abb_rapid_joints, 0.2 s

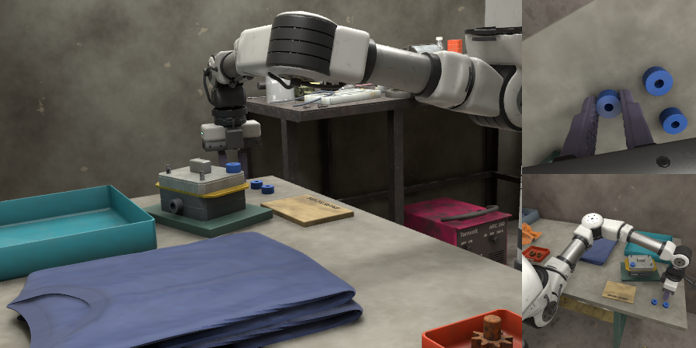R joints -20 106 97 101 75 80 2, 682 -260 18, 0 -1 -100, -99 -16 0, 24. Torso joints 583. Base. Camera 696 1056 328, -5 -97 -22, -100 6 -6
MoveAbsJ [-19.9,106.4,96.6,100.7,75.0,80.3,2.1], vmax, fine, tool0;
g_MoveTo 23.7;
Set_torso [582.5];
Set_base [0.0,0.0,0.0];

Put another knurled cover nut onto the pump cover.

MoveAbsJ [-20.1,108.9,95.2,100.1,72.3,81.5,-6.5], vmax, fine, tool0;
g_MoveTo 0.5;
Set_base [-0.1,0.2,0.0];
